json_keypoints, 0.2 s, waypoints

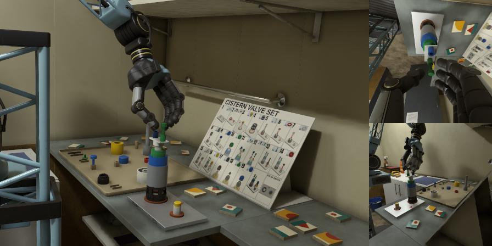R 158 -464 245, -47 -19 -86, 20 -98 10, 26, tips 0 -26 176, 30 23 178, 0 24 178, -30 23 178. Base. Camera -818 -86 447, 89 -41 -19, -40 -91 6
{"arm": {"points": [214.7, -442.0, 348.4, 153.6, -441.6, 242.7, 162.7, -486.8, 247.4], "thumb": [0.0, -25.7, 175.7], "index": [30.3, 22.7, 177.8], "middle": [0.0, 24.0, 178.5], "ring": [-30.3, 23.1, 177.5]}, "base": [0.0, 0.0, 0.000]}

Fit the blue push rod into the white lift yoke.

{"arm": {"points": [214.8, -442.1, 355.3, 153.6, -441.7, 249.5, 162.7, -486.9, 254.3], "thumb": [0.0, -26.4, 176.1], "index": [30.3, 24.4, 177.8], "middle": [0.0, 23.8, 178.5], "ring": [-30.3, 24.2, 177.5]}}
